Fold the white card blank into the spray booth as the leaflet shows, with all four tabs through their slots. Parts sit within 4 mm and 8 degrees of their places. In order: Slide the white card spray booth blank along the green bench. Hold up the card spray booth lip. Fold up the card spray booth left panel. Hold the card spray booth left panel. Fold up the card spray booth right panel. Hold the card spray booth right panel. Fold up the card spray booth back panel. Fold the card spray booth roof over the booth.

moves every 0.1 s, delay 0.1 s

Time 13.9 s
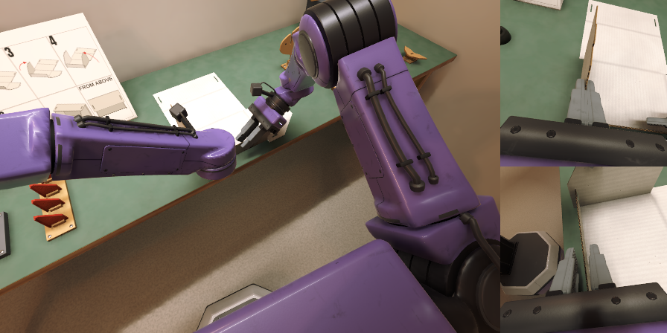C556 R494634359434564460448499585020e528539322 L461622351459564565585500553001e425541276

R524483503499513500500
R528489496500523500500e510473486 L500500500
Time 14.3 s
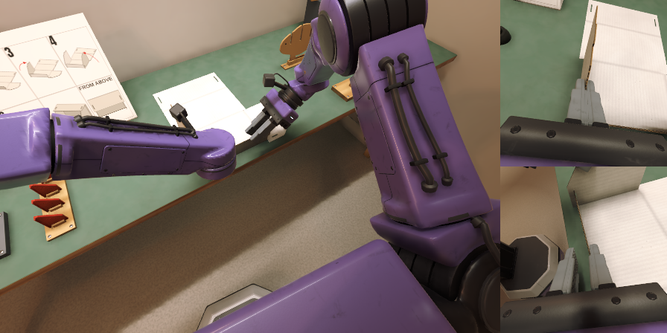C556 R502629361430564469460500591020e533533320 L461622351459564565585500553001e425541276

R533497497500532500500e512477485 L498496503496500497500
R533498502500532499500e512480487 L497495504495500497500
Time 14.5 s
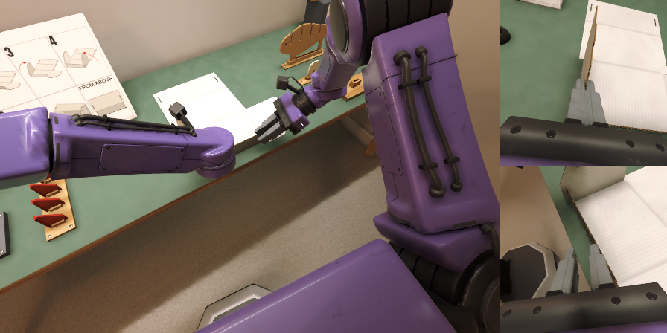C556 R508627359425564483478500598020e534527317 L461622352460565564585500553001e425541276

R533499508500532499500e511485490 L496493505493500496500
R533500514499532499500e511488492 L496493507493500496500
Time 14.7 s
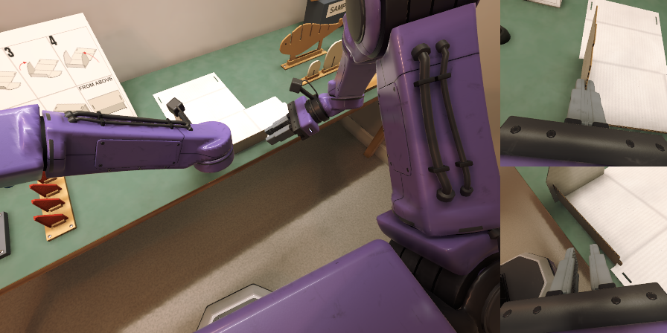C556 R514627359423564499499500600020e536524314 L461621352461568562585500553001e423541276

R532502519499532499500e509492495 L495492508492500495500
R532503524499532499500e507495496 L495492508492500495500
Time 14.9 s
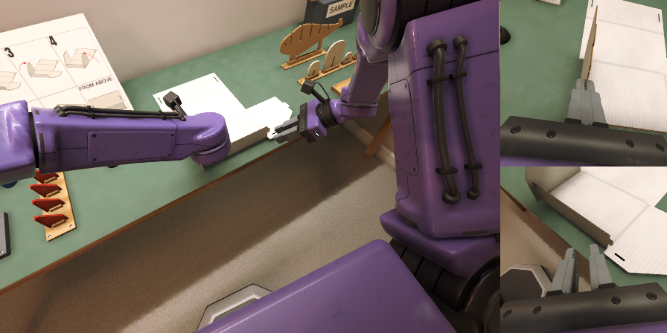C556 R520627361425565514519500598020e539521313 L460620354463572559585500553001e421541276

R532504527500532498500e504497498 L495492507492500495500
R530508528500532498500e502501501 L496494507492500495500
